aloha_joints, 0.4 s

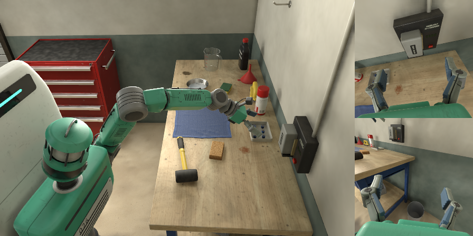R joints 130 85 37 143 -24 14 114, 434 -238 96, 71 69 -12, 68 -72 -12, 116. L joints 151 -13 -38 91 76 -30 121, 658 459 290, 81 17 -57, 21 -98 1, 116. Torso joints 228. Base. Camera 630 -529 1057, -25 76 -61, 96 28 -4
[2.643, -0.221, -0.659, 1.597, 1.328, -0.526, 2.103, 1.00, 2.262, 1.475, 0.641, 2.503, -0.416, 0.249, 1.983, 1.00, 0.228, 0.000, 0.000, 0.000]

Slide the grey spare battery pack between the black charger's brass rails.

done
